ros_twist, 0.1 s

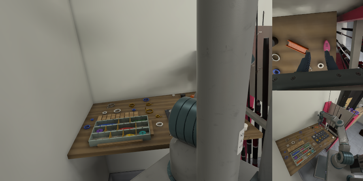R 396 -604 64, 1 0 -100, -59 -80 0, 37. Base. Camera -170 331 485, 77 -53 -35, -60 -79 -12

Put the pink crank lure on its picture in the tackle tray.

twist: {linear: {x: -0.048, y: -0.056, z: -0.024}, angular: {x: 0.03, y: 0.01, z: 0.00}}
gripper: {position: 0.037}
cmd_vel: {linear: {x: 0.000, y: 0.000}, angular: {z: 0.00}}
